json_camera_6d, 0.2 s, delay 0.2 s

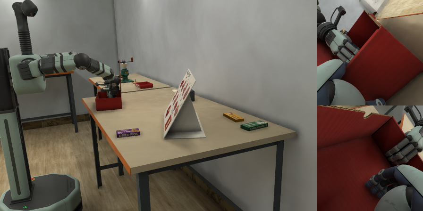R -314 -7 1945, 4 97 25, -30 -23 93, 50, tips 11 7 105, 18 70 105, 3 70 105, -11 71 102. L -362 -46 2098, 12 99 4, -27 0 96, 12, tips 12 -27 103, 18 -51 104, 4 -53 104, -11 -53 102. Base. Camera 470, -5 -97 -25
{"right": {"position": [-0.314, -0.007, 1.945], "rotation": [-0.953, 0.114, -0.282, -0.302, -0.231, 0.925], "gripper": 0.050, "thumb": [0.011, 0.007, 0.105], "index": [0.018, 0.070, 0.105], "middle": [0.003, 0.070, 0.105], "ring": [-0.011, 0.071, 0.102]}, "left": {"position": [-0.362, -0.046, 2.098], "rotation": [-0.955, 0.127, -0.268, -0.270, -0.003, 0.963], "gripper": 0.012, "thumb": [0.012, -0.027, 0.103], "index": [0.018, -0.051, 0.104], "middle": [0.004, -0.053, 0.104], "ring": [-0.011, -0.053, 0.102]}, "base": [0.000, 0.000, 0.000]}

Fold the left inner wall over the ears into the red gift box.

{"right": {"position": [-0.314, -0.006, 1.945], "rotation": [-0.953, 0.113, -0.282, -0.301, -0.233, 0.925], "gripper": 0.057, "thumb": [0.014, 0.003, 0.104], "index": [0.018, 0.075, 0.105], "middle": [0.003, 0.075, 0.105], "ring": [-0.011, 0.076, 0.102]}, "left": {"position": [-0.361, -0.043, 2.100], "rotation": [-0.959, 0.114, -0.261, -0.264, -0.017, 0.964], "gripper": 0.014, "thumb": [0.013, -0.025, 0.103], "index": [0.018, -0.055, 0.105], "middle": [0.004, -0.056, 0.104], "ring": [-0.011, -0.057, 0.101]}, "base": [0.000, 0.000, 0.000]}
